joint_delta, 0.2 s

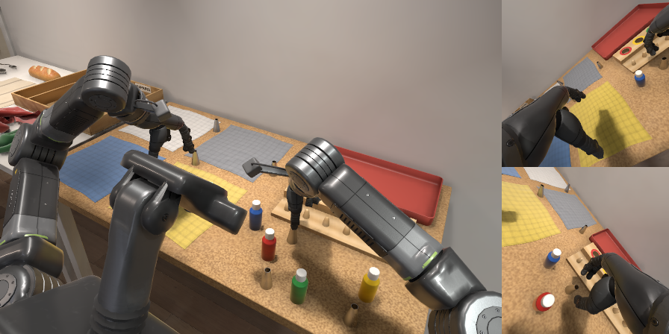R joints 134 33 -73 106 84 -87 50, 562 -54 882, 0 0 -100, 91 42 0, 42, tips 15 18 124, 24 76 126, 6 75 125, -10 40 66, -22 39 60. L joints 140 49 -56 114 92 -115 63, 478 211 969, 0 0 -100, -100 0 0, 96, tips 15 12 123, 23 -106 124, 6 -106 125, -10 -40 66, -21 -39 59. Torso joints 38. Base. Camera 35 -262 1380, 71 43 -56, 54 -84 3

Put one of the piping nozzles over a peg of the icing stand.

R492503497509492505505499t500500500i500500500m500500500r500500501l500500500 Lt500500500i500500500m500500500r500500500l500500500
